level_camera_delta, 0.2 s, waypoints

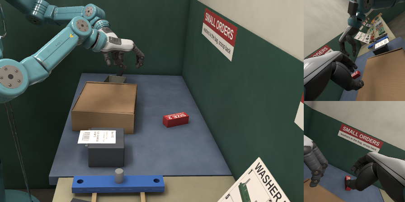R -50 342 1012, 33 87 37, 93 -36 1, 30, tips 15 24 124, 21 69 125, 4 69 125. L -124 370 1109, 21 94 -26, -60 33 73, 39, tips 16 -20 124, 21 -74 126, 4 -73 126. Base. Camera 561, 3 42 90, 100 -7 0

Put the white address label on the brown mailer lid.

R471519458494502493501t500500500i500499500m500499500 L508509503497503499495t500498500i500502500m500500499 B500500500
